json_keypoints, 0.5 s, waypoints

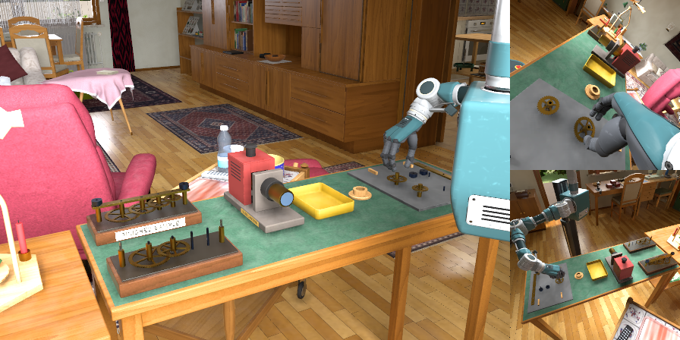R 292 -540 69, 0 1 -100, 67 74 1, 37, tips 15 21 124, 24 72 126, 7 73 125, -10 41 66, -21 39 59. Base. Camera 62 881 553, 41 -85 -34, -90 -44 -1
{"arm": {"points": [292.6, -541.2, 189.5, 273.6, -561.0, 69.3, 311.4, -518.9, 69.7], "thumb": [15.0, 20.9, 124.3], "index": [24.2, 72.4, 125.5], "middle": [6.7, 72.6, 125.4], "ring": [-9.8, 40.6, 65.6], "little": [-21.4, 39.5, 59.3]}, "base": [0.0, 0.0, 0.000]}

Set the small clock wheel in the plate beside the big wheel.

{"arm": {"points": [295.5, -540.5, 188.2, 275.8, -560.1, 68.1, 313.7, -518.1, 68.3], "thumb": [15.1, 22.3, 124.3], "index": [23.7, 70.9, 125.5], "middle": [6.7, 71.2, 125.4], "ring": [-9.7, 40.6, 65.3], "little": [-20.8, 39.4, 58.7]}, "base": [-0.2, -0.3, 0.000]}
